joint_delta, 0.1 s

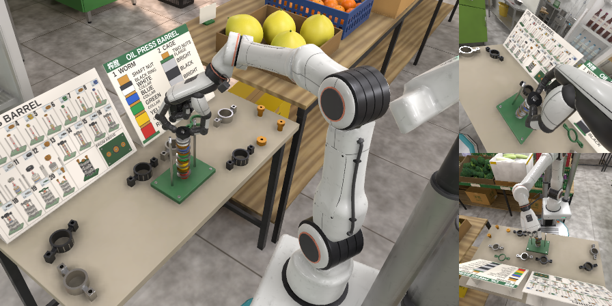R joints 36 3 108 22 68 -85, 537 -173 186, -5 16 -99, 97 26 -1, 21, tips 24 38 154, 25 96 156, 9 64 89, -15 61 80, -31 59 72. Torso joints 406. Base. Camera 73 635 959, 27 -69 -67, -91 -41 6

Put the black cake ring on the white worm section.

R501503507507492495485t502515495i502485494m500499500r500500500l501500501 B500500500
